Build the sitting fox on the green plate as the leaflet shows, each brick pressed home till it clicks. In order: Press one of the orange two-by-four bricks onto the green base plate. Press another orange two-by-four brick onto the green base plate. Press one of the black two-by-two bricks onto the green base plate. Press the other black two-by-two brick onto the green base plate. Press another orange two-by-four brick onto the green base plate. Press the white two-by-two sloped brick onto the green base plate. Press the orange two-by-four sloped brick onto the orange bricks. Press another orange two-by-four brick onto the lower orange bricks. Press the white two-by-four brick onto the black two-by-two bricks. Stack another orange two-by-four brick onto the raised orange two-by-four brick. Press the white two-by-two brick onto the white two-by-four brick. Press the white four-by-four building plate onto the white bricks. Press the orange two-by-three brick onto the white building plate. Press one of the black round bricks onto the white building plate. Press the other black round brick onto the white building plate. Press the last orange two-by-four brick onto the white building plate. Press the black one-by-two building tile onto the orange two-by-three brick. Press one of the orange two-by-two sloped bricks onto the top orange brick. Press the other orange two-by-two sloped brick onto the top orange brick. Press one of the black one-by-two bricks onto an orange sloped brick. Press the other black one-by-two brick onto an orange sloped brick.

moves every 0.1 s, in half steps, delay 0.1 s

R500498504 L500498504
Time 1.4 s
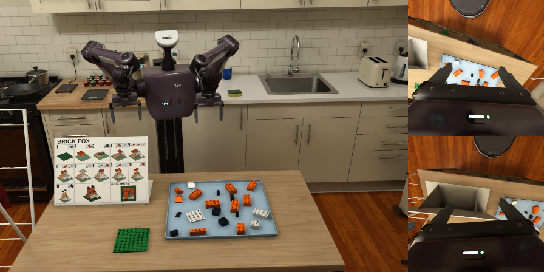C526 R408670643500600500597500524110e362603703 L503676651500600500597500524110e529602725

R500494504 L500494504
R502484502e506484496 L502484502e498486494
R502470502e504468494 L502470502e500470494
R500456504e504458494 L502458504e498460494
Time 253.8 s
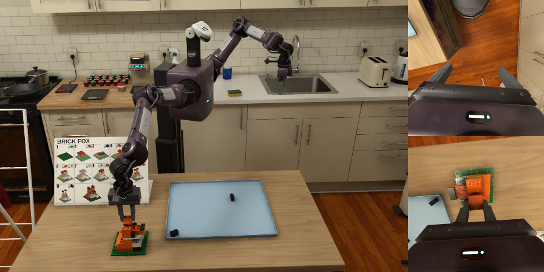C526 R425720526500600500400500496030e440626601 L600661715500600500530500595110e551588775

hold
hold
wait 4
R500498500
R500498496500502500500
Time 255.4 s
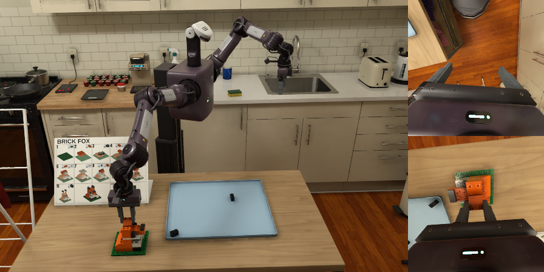C526 R426722525500600500400500497030e441628599 L600661715500600500530500595110e551588775

R500520502
R500518502
hold
hold
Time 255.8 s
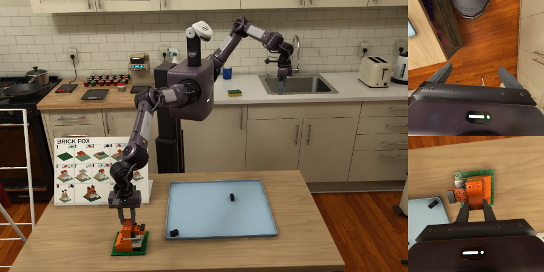C526 R426723525500600500400500497030e441629599 L600661715500600500530500595110e551588774

R500506502
R500498502500500500510
R500494502
hold
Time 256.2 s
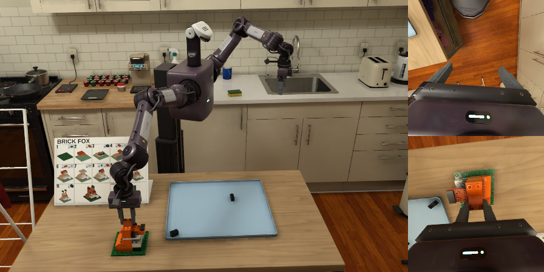C526 R426723525500600500400500497030e441629599 L600661714500600500530500595110e551588774

hold
hold
R498484504
R498472504
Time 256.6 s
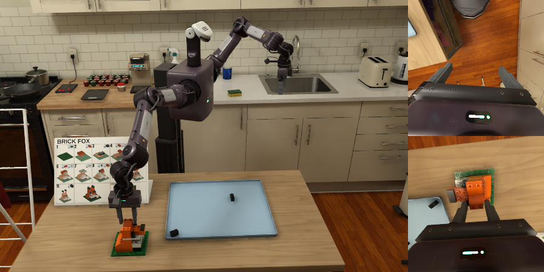C526 R426721525500600500400500497040e441627600 L600661715500600500530500595110e551588775

R504460504500510500500
R514454506500520500500
R532468512500528500500e500492502
R548488516500534500482
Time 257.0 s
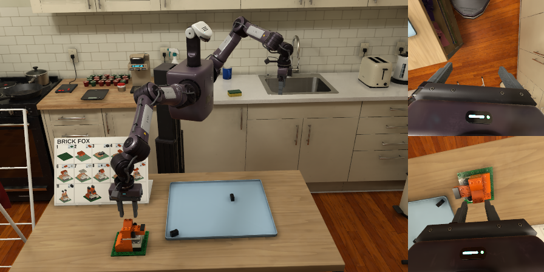C526 R428714525500600500400500508040e441624601 L600661714500600500530500595110e551588775

R554508517500536500500
R554518517500536500500
R554522515500536498500
R554524515500536498500
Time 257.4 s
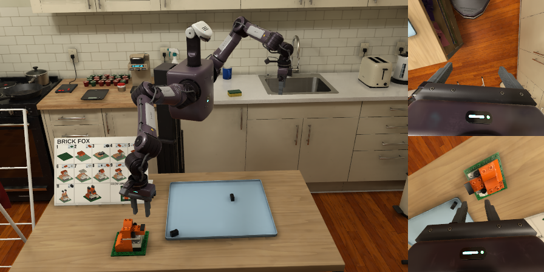C526 R442716528500600500407500538029e438624602 L600661715500600500530500595110e551588775

R554524517500536500500
R554522517500536500500
R552524516500536500500
R552526516500536500500
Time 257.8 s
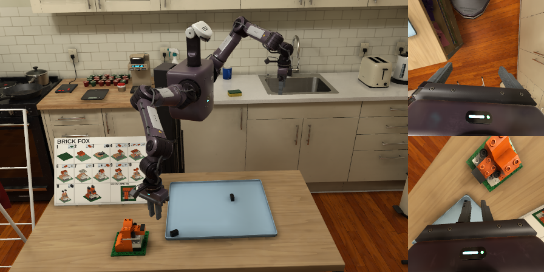C526 R452721531500600500419500559022e437627602 L600661715500600500530500595110e551588775

R552530516500536500500
R548532516500536498500
R540538514500536498500
R532542512500532500500
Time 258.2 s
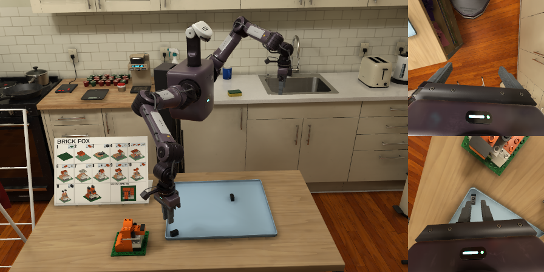C526 R463729534500600500438500579022e438632600 L600661714500600500530500595110e551588775

R518538508500522500500
R504528504
R498514502
hold
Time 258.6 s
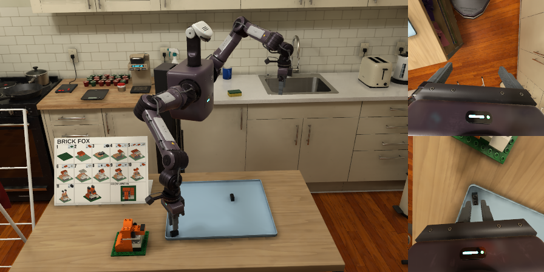C526 R467737534500600500449500586022e440636598 L600661714500600500530500595110e551588775

hold
hold
hold
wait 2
R500506502
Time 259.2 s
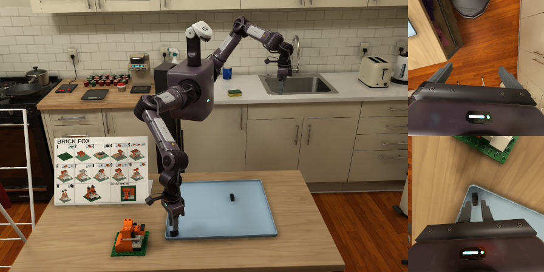C526 R467737534500600500449500586022e440636598 L600661715500600500530500595110e551588775

R500514500
R500518500
R500516500
hold
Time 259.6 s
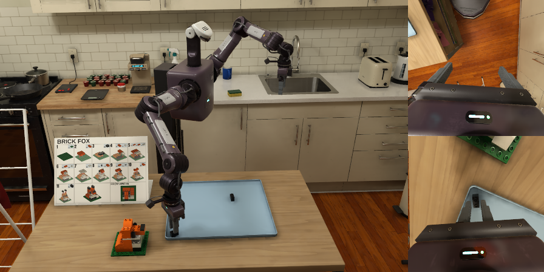C526 R467740534500600500449500586022e441637597 L600661715500600500530500595110e551588775

R498500502
R498498504500500500478
hold
hold
hold
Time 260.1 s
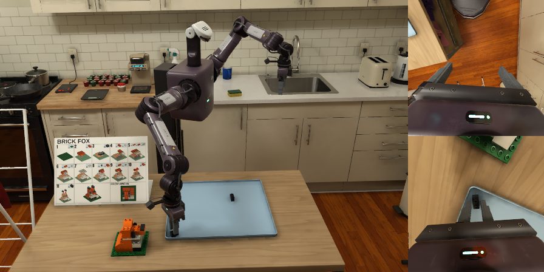C526 R467741534500600500449500586022e442638597 L600661715500600500530500595110e551588775

hold
hold
hold
hold
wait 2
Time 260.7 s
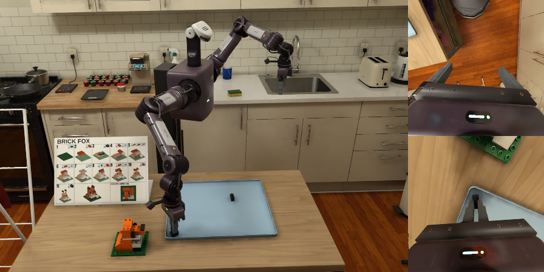C526 R467741534500600500449500586008e442638597 L600661715500600500530500595110e551588775

R498486502
R498470502
R494448502498506500500
R486430498500510500500
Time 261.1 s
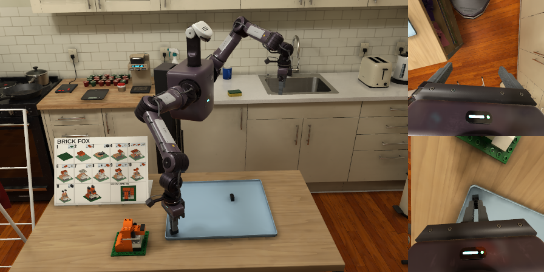C526 R467737534500600500449500586008e441637597 L600661714500600500530500595110e551588775

R464424486500518500500
R440430475500524500500e506484500
R424440467500526500500e520476496
R416448463500526500500e534476490
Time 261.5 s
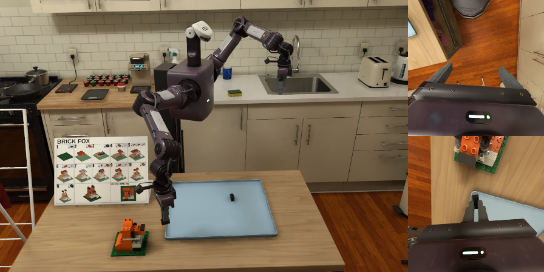C526 R455720528500600500465500594008e440630599 L600661715500600500530500595110e551588775

R416450461500526500500e544484486
R418452461498526500500e550502480
R426460465498524500500e552516478
R432468469500522500500e546522480
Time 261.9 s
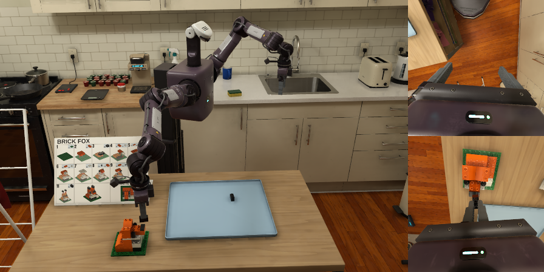C526 R440711520500600500482500598008e447628597 L600661715500600500530500595110e551588775

R438478475500518500500e532532484
R444490479500514500500e516544488
R462504488498510500500e504540492
R480514498498506502500e502528496
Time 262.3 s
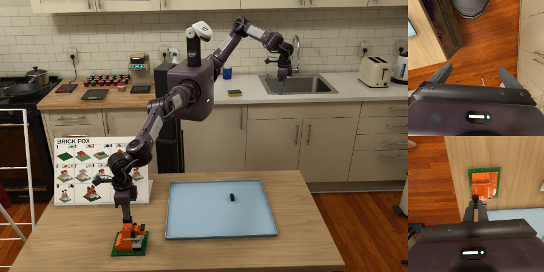C526 R427708514500600500495500600008e454637593 L600661714500600500530500595110e551588775

R494518502500504500500
R500516506500502500500
R500510506
hold
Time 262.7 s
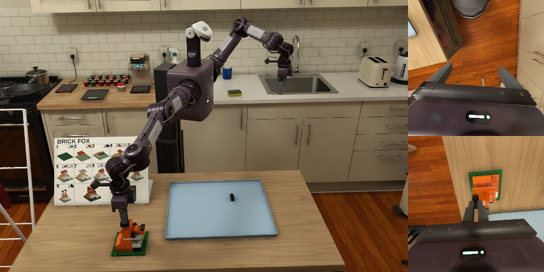C526 R426712513500600500497500600008e454640592 L600661715500600500530500595110e551588775

hold
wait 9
R498500506
R498502506
R498504506
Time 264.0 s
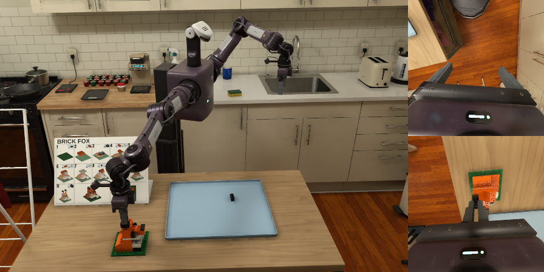C526 R426712513500600500497500600008e454640592 L600661715500600500530500595110e551588775

R500506504
R500506504
R498506506
R498508506
